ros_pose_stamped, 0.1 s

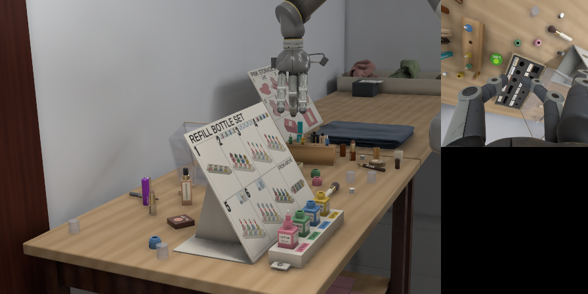R 594 -110 206, -3 6 -100, -31 95 7, 24, tips 0 -25 176, 30 122 159, 0 23 178, -30 124 157. Base. Camera -64 1630 543, 45 -86 -24, -89 -46 -3
pose: {position: {x: 0.5936, y: -0.1104, z: 0.2065}, orientation: {x: 0.158, y: -0.987, z: -0.033, w: 0.008}}
gripper: {position: 0.0245}
thumb: {thumb_x: 0.0000, thumb_y: -0.0251, thumb_z: 0.1758}
index: {index_x: 0.0303, index_y: 0.1220, index_z: 0.1594}
middle: {middle_x: 0.0000, middle_y: 0.0227, middle_z: 0.1782}
ring: {ring_x: -0.0303, ring_y: 0.1241, ring_z: 0.1569}
base: {forward: 0.0000, left: 0.0000, turn_left: 0.000}

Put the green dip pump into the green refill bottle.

pose: {position: {x: 0.6145, y: -0.1563, z: 0.1943}, orientation: {x: 0.123, y: -0.992, z: -0.030, w: 0.003}}
gripper: {position: 0.0247}
thumb: {thumb_x: 0.0000, thumb_y: -0.0250, thumb_z: 0.1757}
index: {index_x: 0.0303, index_y: 0.1247, index_z: 0.1568}
middle: {middle_x: 0.0000, middle_y: 0.0235, middle_z: 0.1782}
ring: {ring_x: -0.0303, ring_y: 0.1240, ring_z: 0.1568}
